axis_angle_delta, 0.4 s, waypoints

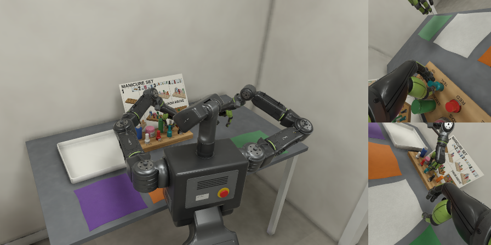R 400 -263 181, -2 0 -100, 71 71 -1, 38, tips 15 20 124, 24 73 125, 6 73 125, -10 41 65, -21 39 59. L 569 -29 97, 1 1 -100, 8 100 1, 11, tips 14 -32 124, 24 -56 126, 6 -59 125, -10 -43 56, -22 -42 51. Base. Camera -775 376 967, 81 -29 -51, -31 -95 5

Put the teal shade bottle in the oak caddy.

right position: 0.0 0.0 0.0; rotation: -0.92 -0.40 -0.01 0.1; gripper: 3.8; thumb: 0.0 -0.1 0.0; index: 0.0 0.0 0.0; middle: 0.0 0.0 0.0; ring: 0.0 0.0 0.0; little: 0.0 0.0 0.0
left position: -0.1 0.0 -0.9; gripper: 0.0; thumb: 0.1 -0.9 -0.2; index: -0.1 0.5 -0.2; middle: 0.0 0.5 -0.2; ring: 0.0 0.0 0.0; little: 0.0 0.0 0.0
